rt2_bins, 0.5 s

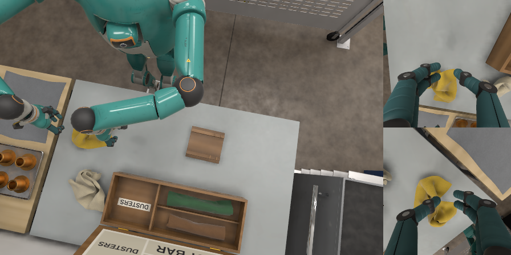R 508 -185 978, 0 0 -100, -74 -68 0, 24, tips 0 -21 145, 12 20 147, -12 20 147. L 501 45 986, 0 1 -100, 98 20 0, 25, tips 0 21 146, 12 -20 147, -12 -20 147. Base. Camera 558 356 1804, -16 -3 -99, -20 98 0

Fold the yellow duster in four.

0 129 129 126 128 128 140 206 128 128 128 128 128 128 128 128 128 132 116 122 127 127 135 205 128 128 128 128 128 128 128 128 128 128 128 128
